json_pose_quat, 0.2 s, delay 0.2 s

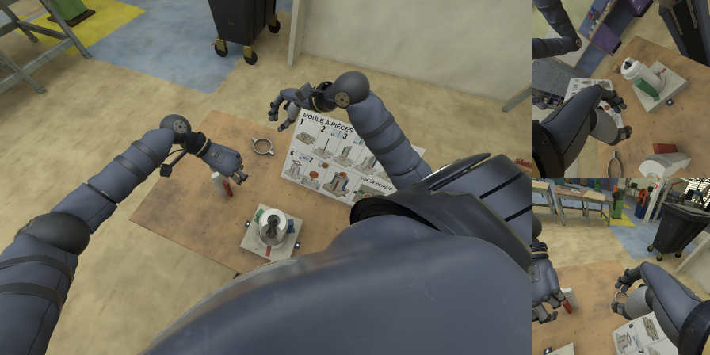R 468 -245 351, 8 42 -90, 100 -1 9, 25, tips 15 27 125, 24 67 126, 6 66 125, -10 40 66, -22 39 60. L 431 -71 220, 3 -20 -98, 80 60 -10, 34, tips 15 -22 124, 24 -71 125, 7 -71 125, -10 -40 66, -22 -39 60. Base. Head -26 62. Camera 108 -29 801, 42 -21 -88, -45 -90 0
{"right": {"position": [0.468, -0.245, 0.351], "rotation": [0.124, -0.686, -0.693, -0.184], "gripper": 0.025, "thumb": [0.015, 0.027, 0.125], "index": [0.024, 0.067, 0.126], "middle": [0.006, 0.066, 0.125], "ring": [-0.010, 0.040, 0.066], "little": [-0.022, 0.039, 0.060]}, "left": {"position": [0.431, -0.071, 0.220], "rotation": [0.058, 0.441, 0.892, -0.084], "gripper": 0.034, "thumb": [0.015, -0.022, 0.124], "index": [0.024, -0.071, 0.125], "middle": [0.007, -0.071, 0.125], "ring": [-0.010, -0.040, 0.066], "little": [-0.022, -0.039, 0.060]}, "base": [0.000, 0.000, 0.000], "head": [-0.462, 1.084]}

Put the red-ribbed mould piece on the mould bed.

{"right": {"thumb": [0.014, 0.027, 0.124], "middle": [0.006, 0.067, 0.125], "little": [-0.021, 0.039, 0.059]}, "left": {"position": [0.484, -0.040, 0.211], "rotation": [0.156, 0.513, 0.837, -0.112], "index": [0.023, -0.071, 0.125], "little": [-0.021, -0.040, 0.059]}, "head": [-0.461, 1.082]}
